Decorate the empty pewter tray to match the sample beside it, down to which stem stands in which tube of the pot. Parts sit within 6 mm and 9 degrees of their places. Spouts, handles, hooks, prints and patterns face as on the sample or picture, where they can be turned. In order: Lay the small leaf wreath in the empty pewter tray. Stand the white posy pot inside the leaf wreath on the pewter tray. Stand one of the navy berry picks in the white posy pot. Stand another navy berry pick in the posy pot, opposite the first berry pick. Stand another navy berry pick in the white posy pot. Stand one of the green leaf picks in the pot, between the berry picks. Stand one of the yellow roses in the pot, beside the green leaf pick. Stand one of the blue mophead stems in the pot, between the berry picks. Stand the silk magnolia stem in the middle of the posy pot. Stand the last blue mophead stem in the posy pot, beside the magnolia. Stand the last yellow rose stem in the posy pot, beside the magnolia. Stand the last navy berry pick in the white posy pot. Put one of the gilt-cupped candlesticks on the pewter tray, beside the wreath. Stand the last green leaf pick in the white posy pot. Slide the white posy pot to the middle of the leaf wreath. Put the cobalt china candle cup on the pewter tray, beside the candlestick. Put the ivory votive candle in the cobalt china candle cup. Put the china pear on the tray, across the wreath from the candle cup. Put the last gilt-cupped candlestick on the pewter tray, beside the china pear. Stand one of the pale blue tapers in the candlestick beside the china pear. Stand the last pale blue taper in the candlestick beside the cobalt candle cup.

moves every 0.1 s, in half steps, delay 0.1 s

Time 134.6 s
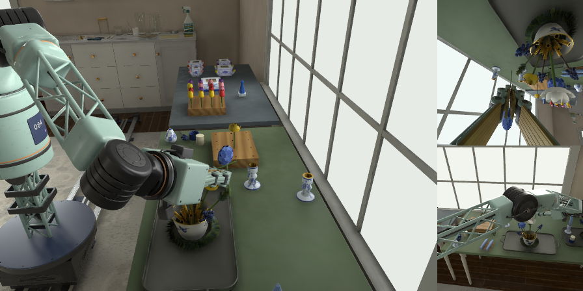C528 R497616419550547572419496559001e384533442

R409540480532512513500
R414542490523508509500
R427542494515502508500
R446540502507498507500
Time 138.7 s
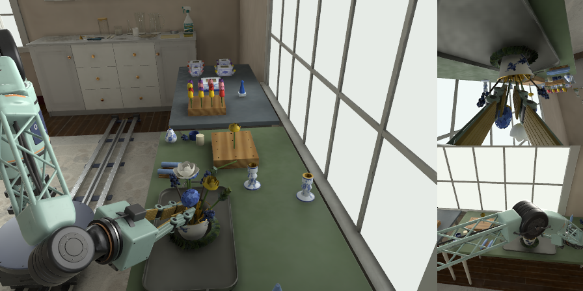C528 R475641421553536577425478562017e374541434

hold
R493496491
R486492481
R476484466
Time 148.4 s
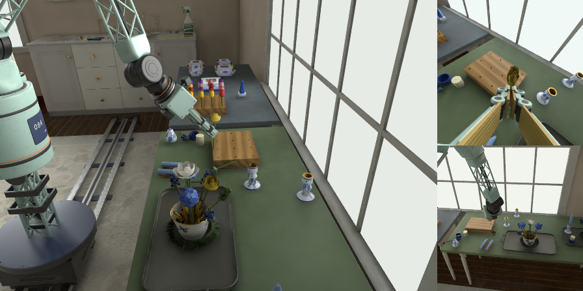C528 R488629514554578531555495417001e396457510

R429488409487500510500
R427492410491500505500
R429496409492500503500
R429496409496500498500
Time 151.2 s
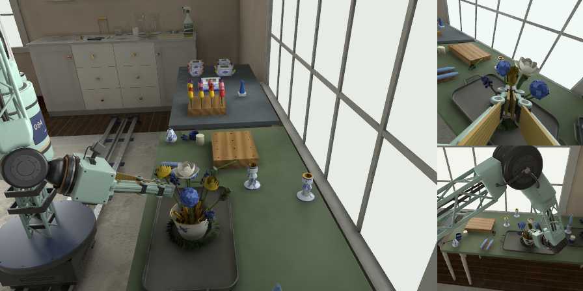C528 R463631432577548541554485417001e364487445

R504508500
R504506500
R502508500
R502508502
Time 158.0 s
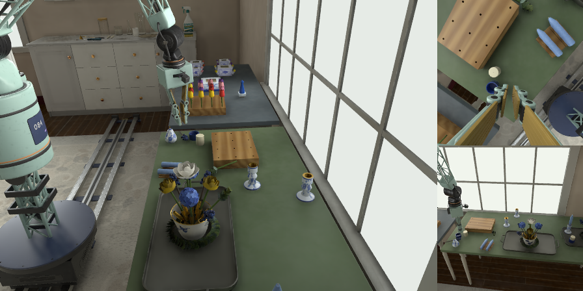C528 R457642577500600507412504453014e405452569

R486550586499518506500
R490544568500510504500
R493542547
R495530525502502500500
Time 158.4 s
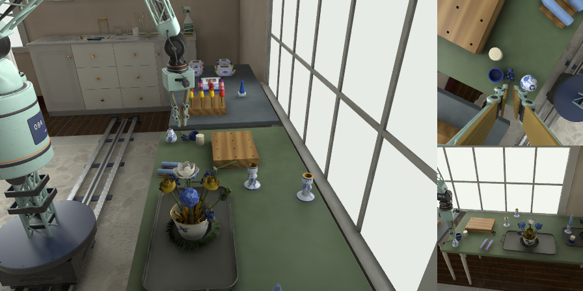C528 R455652592497600505408499461014e410460581

R497518508
R500506502
R500502498
hold
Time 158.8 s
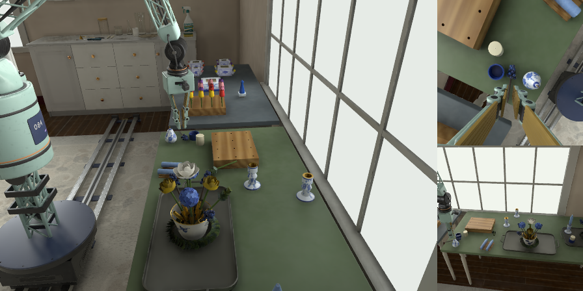C528 R455655593497600506408500461014e411462582

hold
hold
R502512500
R504524500502498500500
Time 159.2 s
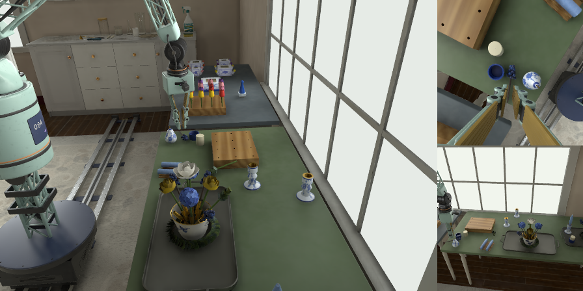C528 R455655593497600506408500461014e411462582

R504534500
R500534500
R500528502
R500524502
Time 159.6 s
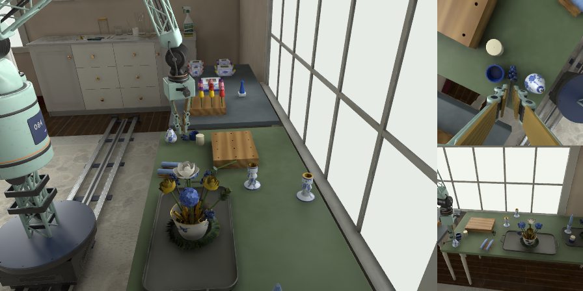C528 R455662593497600507408500460014e415468582

R500518500
R500514500
hold
hold
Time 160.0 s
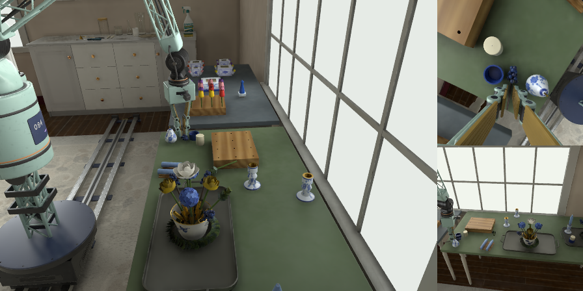C528 R455665593497600507408500461014e417470582

hold
R500500500500500500486
hold
hold
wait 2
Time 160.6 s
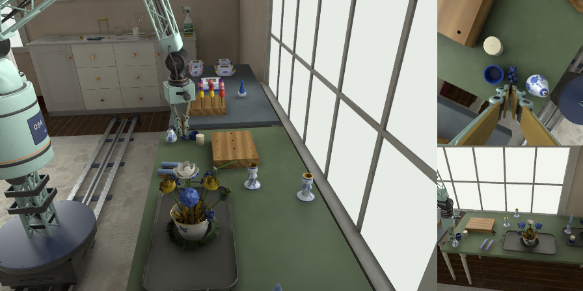C528 R455665593497600507408500461005e417470582

hold
hold
hold
R500486500500500498500
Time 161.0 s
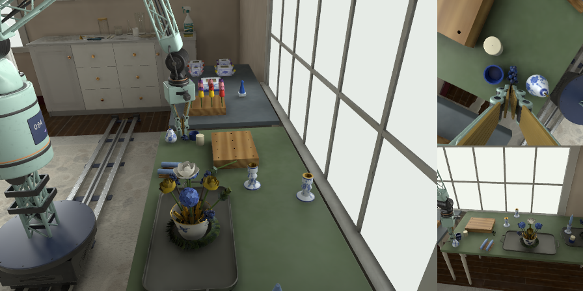C528 R455665593497600507408500461004e417470582

R500472498
R502458486500502498500
R505454469500504498500
R508446447504506498500
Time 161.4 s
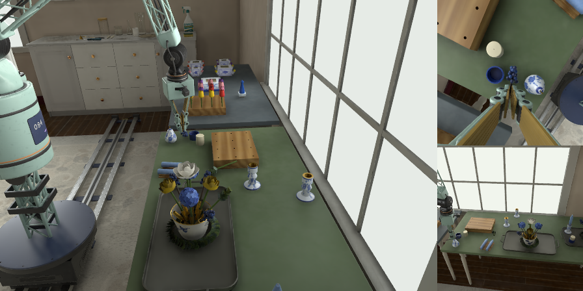C528 R455658590500600507408502462004e412464580

R512442426506508497500
R516446410510508499500
R517450403512506501500
R517452401516504500500
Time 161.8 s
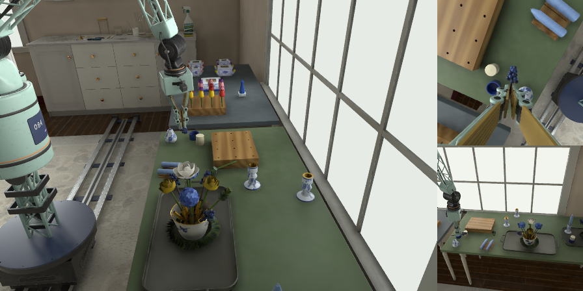C528 R458646572502599513406506467004e407455562

R513454400520502498500
R509458398521502494500
R504458397525502491500
R500460395525504487500
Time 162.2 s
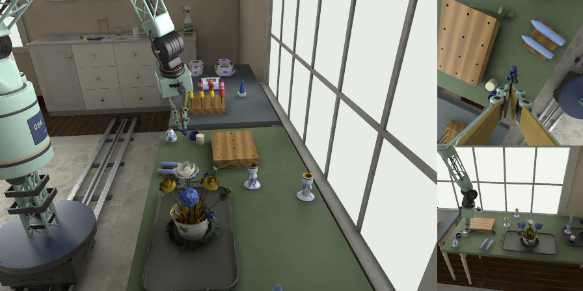C528 R460637552505596528406514470004e401452539

R496464394526504485500
R492466394526506481500
R492466394524506477500
R488466395521508473500
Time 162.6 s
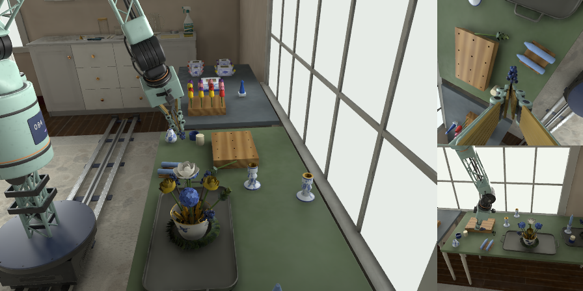C528 R459629529519588544408531477004e393451515

R486470395519510472500
R484472395517510468500
R484472395514512466500
R482472397510514465500
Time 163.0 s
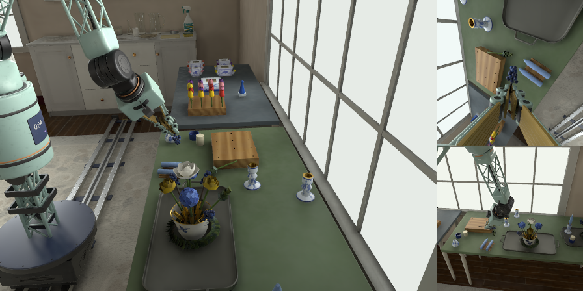C528 R456621504544573552418556490004e381452492

R483474401506514463500
R483476403500514464500
R481476406496516464500
R481476407494518464500
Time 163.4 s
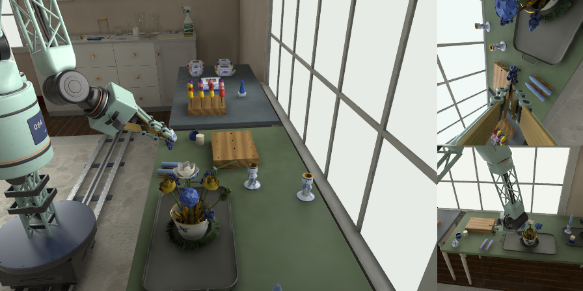C528 R453617486563561548432573497004e370455475

R482478409490518467500
R484480411486518469500
R482480415482518470500
R484480415479520472500
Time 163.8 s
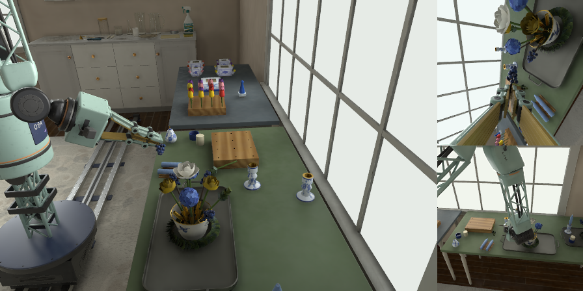C528 R449612467581548534450587497004e361458464

R485482417477520474500
R487486419473518477500
R489488419471518479500
R491490421470520481500
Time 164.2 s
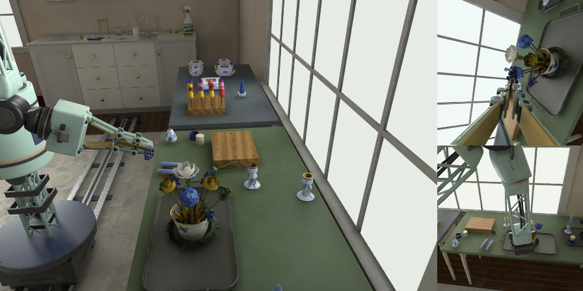C528 R446609450591538515464592486004e355461457

R493490422470520483500
R495492424468520485500
R500498426466518488500
R504502429465518490500
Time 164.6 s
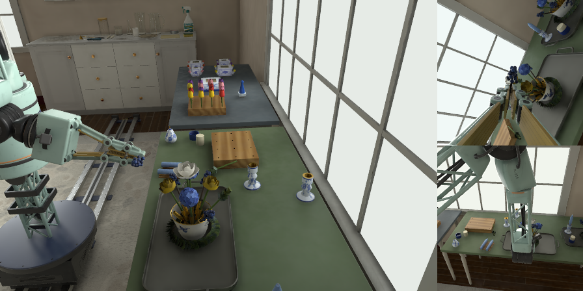C528 R445607433596529496471590469004e354466452

R508506429465518492500
R513514434465516494500
R521524437463516494500
R534536446463516496500
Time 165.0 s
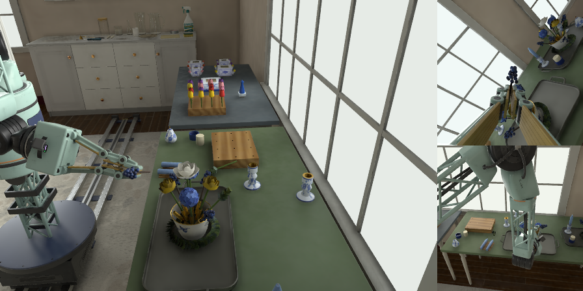C528 R447610419596522480471581449004e358474448

R543550457464516498500
R551566470466512500500
R554578482468510500500
R552584500478506500500
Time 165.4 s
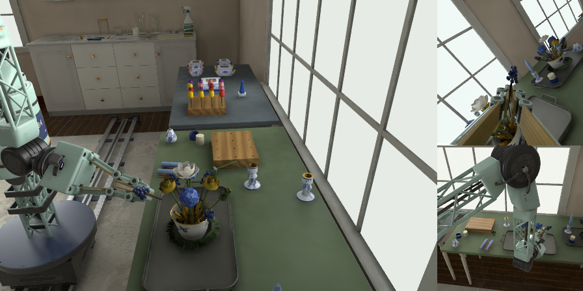C528 R456622410594514469468566433004e370492446

R544580517486504504500
R533562528
R523546530498500504500
R514528521
